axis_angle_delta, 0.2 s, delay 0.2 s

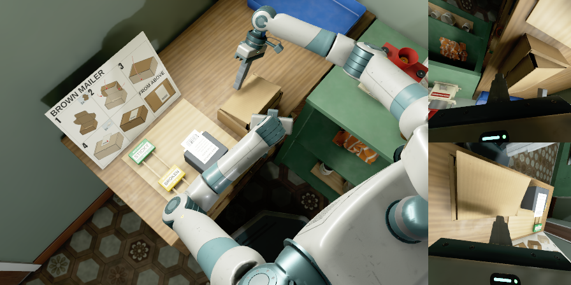R 650 -166 968, -20 50 -84, -13 84 53, 0. L 474 -188 968, 32 -50 -81, 73 67 -12, 0. Base. Camera 187 300 2069, 28 -22 -93, -60 -80 1

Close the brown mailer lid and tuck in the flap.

right position: -8.1 -1.8 3.0; rotation: 0.30 0.85 0.43 0.5; gripper: 0.0
left position: -2.0 7.3 1.4; rotation: -0.70 0.67 0.25 19.9
base: 0.0 0.0 0.0
